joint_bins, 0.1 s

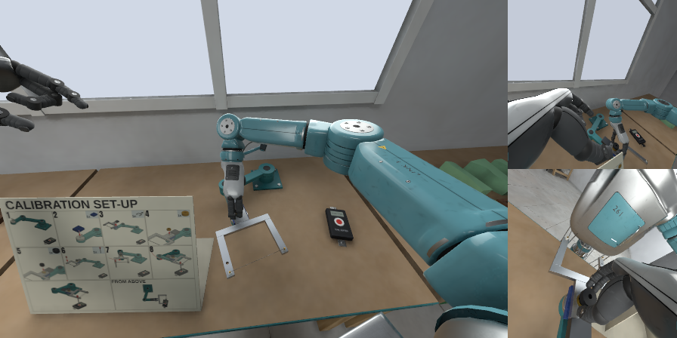R joints 94 19 -92 69 123 -97 -106, 462 -91 146, 0 0 -100, -92 39 0, 36, tips 15 22 125, 23 72 126, 6 72 125. L joints 81 36 -20 83 104 -95 37, 499 172 452, -41 -71 -58, -87 50 0, 43, tips 15 -7 124, 15 -87 126, 6 -43 74. Torso joints 285. Base. Head -20 40. Camera 157 -29 550, 72 -26 -64, -34 -94 0

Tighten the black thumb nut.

128 128 128 128 128 128 128 87 128 129 128 128 126 128 128 126 128 128 128 128 128 128 128 128 113 128 128 128 128 128 128 128 128 128 128 128 128 128 128 128
